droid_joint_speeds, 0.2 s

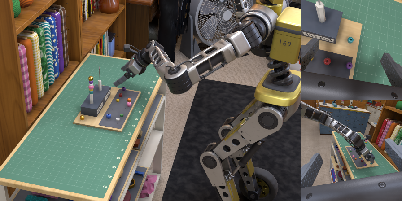R joints 24 23 13 134 -74 85 -44, 326 -109 1120, 13 99 -9, 91 -8 41, 110. L joints 52 53 -68 106 -155 68 76, 550 272 830, 68 14 -72, 27 -96 6, 110. Torso joints 368. Camera -361 1791 1864, 38 -75 -55, -88 -47 4

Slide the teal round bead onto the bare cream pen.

[0.00, 0.00, 0.00, 0.00, 0.00, 0.00, 0.00, 0.00, 0.12, -0.06, -0.28, -0.08, -0.16, -0.01, 0.08, 0.00, 0.000]
